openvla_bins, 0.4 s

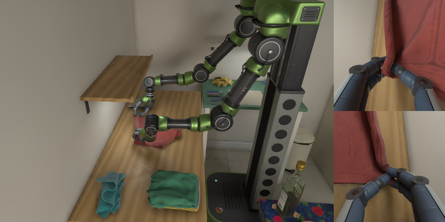R -205 19 1656, -64 77 -1, -73 -62 -28, 0, tips 0 -5 145, 12 3 147, -12 4 146. L -176 149 1422, -64 16 75, 60 72 35, 0, tips 0 8 146, 12 -5 147, -12 -4 148. Base. Camera 891, -1 -86 -51

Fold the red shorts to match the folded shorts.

123 133 131 132 137 119 0 128 128 128 128 128 128 128 128 128 123 131 130 128 130 125 0 128 128 128 128 128 128 128 128 128 128 128 128
